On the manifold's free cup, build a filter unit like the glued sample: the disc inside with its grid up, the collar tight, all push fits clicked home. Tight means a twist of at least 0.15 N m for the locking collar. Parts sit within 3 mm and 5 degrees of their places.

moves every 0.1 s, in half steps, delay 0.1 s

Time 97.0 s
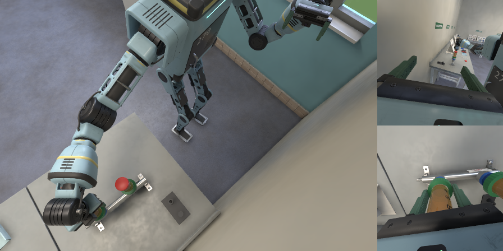C566 R413709253499600501580500560058e421662328 L596631393445506417417509555110e593695455

R500516500501584499500
R500516500501550499500
hold
R500516500500504500500
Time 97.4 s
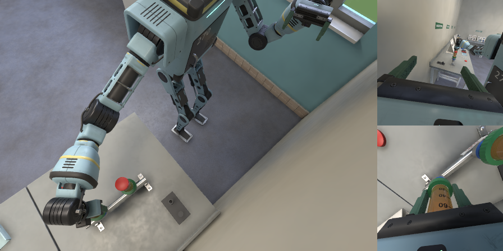C566 R413709253500600501597500524058e422663328 L596631393445506417417509555110e592694455

hold
hold
R500510500
R500504500501500499512
R501502501
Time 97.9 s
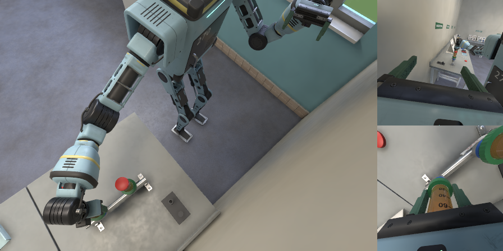C566 R413709253500600501597500524061e422663328 L596631393445506417417509555110e592694455

hold
hold
R500502500500496500500
R499502499500468500500
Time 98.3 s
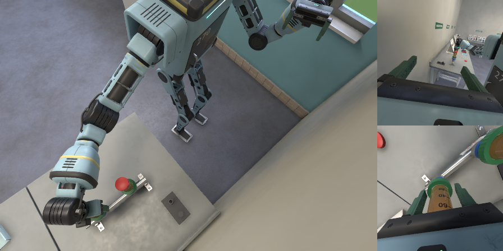C566 R413709253500600501597500525070e422663328 L596630393445506417417509555110e593694455

R499502499500434500500
R499502499499408501500
R500500500499396501500
R500500500500390500500
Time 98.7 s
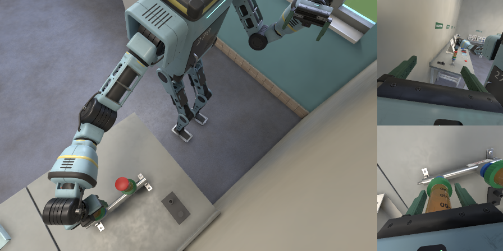C566 R413709253500600500565500576070e420661329 L596631393445507417417509555110e592694455

R500500500500388500500
R500500500500386500500
R501500499500386500500e497492500
R500500500500388500500
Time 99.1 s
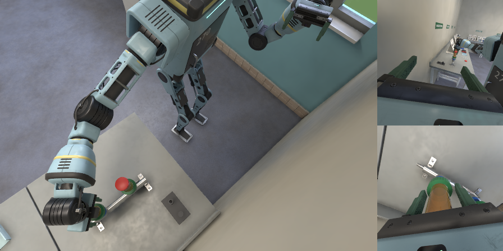C566 R413709253500600501487499599070e418658329 L596631393445507417417509555110e592694455

R500500500499388501500
R499498499499388501500
R499498499500388500500
R500500500500388500500
